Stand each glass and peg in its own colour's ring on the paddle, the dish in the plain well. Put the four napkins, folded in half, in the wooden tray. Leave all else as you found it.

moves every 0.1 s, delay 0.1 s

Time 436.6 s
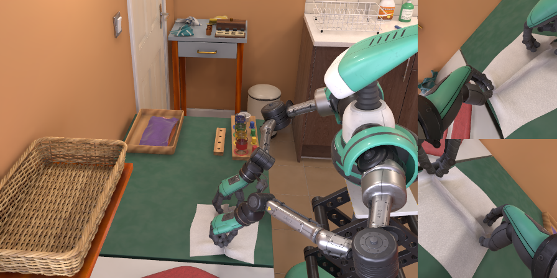C531 R521747539500600500401500489036t515522624i524572625m507572625r490540566l479539559e568701625 L515740495501600500596499471000t516457623i524446625m506447624r490457556l478458551e594680423

Ri500495500m500495500
Rt500506500i500494500m500495500
Rt500505500m500495500
Rt500506500i500494500m500495500
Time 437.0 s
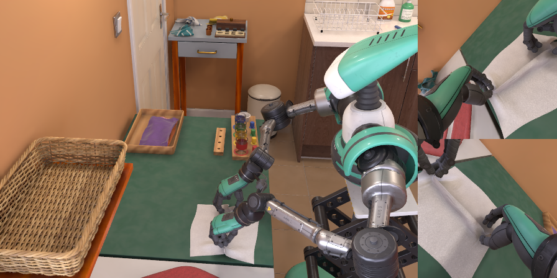C531 R521747539501600500401501490026t515526625i524568626m506566625r490540566l479539559e568701625 L515740495501600500596499471000t516457623i524446625m506447624r490457556l478458551e594680423

Rt500506500i500498500m500495500
Rt500505500m500495500
Rt500505500i499498499m500495500
Rt500506500m500495500
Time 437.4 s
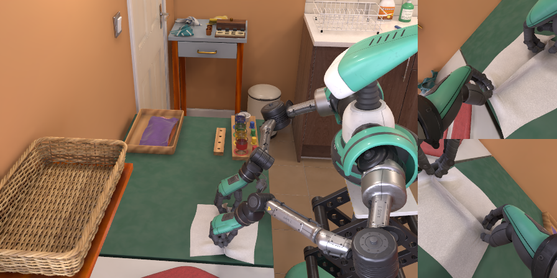C531 R521747539500600500401500490016t515533625i524567626m506560626r490540566l479539559e568701625 L515740495501600500596499471000t516457623i524446625m506447624r490457556l478458551e594680423

Rt500506500m500494500
Rt501507500m500494500
Rt501507499m500494499
Rt501507499m500494499
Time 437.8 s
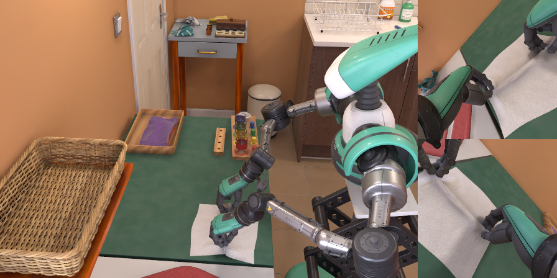C531 R522747539501600500401501489008t514537626i523565625m506554626r490540566l479539559e568701625 L516740495501600500596500471000t516457623i524446625m506447624r490457556l478458551e594680423

R499502501t501504499m500494499
Rt501506498i500499500m500498499
Rt501510497i500497499m499497498r500500499l500500499
Rt501512496i500496499m499496497r500500497l500500497
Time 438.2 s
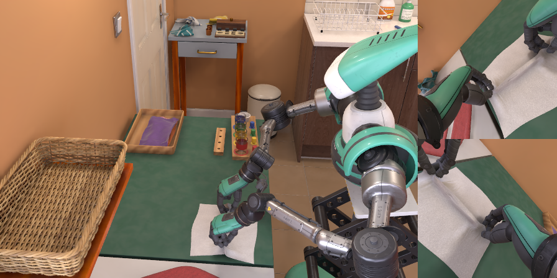C531 R521747539501600500401501489005t515538625i523565625m507551626r490540566l479539559e568701625 L515740495501600500596499471000t516457623i524446625m506447624r490457556l478458551e594680423

hold
Rr500500497
Rr500500497l501501498
Rl501501498
Rt501511497i500498500r500500497l501501498
